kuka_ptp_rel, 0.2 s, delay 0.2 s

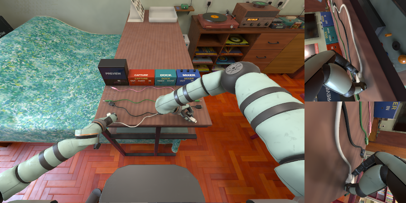R joints 89 23 -118 86 121 -125 153, 412 -209 10, -47 -57 -67, 77 -63 0, 7, tips 12 25 105, 13 53 106, 6 37 56. L joints 7 51 -39 125 9 -57 11, 421 229 10, 63 40 -67, -53 85 0, 8, tips 12 -24 104, 13 -53 105, 6 -37 56. Torso joints 282. Base. Head 0 49. Camera 114 1 570, 59 0 -81, 0 -100 0

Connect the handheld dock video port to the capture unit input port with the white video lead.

R: PTP_REL {A1 2.25, A2 1.64, A3 -0.11, A4 6.25, A5 -3.51, A6 -0.27, A7 -0.80}
R: GRIP(0.0)
R: SET_thumb({thumb_x -0.9, thumb_y -7.0, thumb_z 2.0})
R: SET_index({index_x -2.0, index_y 6.7, index_z 3.1})
R: SET_middle({middle_x 0.0, middle_y 0.5, middle_z -1.4})
L: PTP_REL {A1 0.64, A2 1.69, A3 0.69, A4 2.02, A5 2.77, A6 -1.05, A7 -0.31}
L: GRIP(0.0)
L: SET_middle({middle_x 0.0, middle_y -1.0, middle_z -1.2})
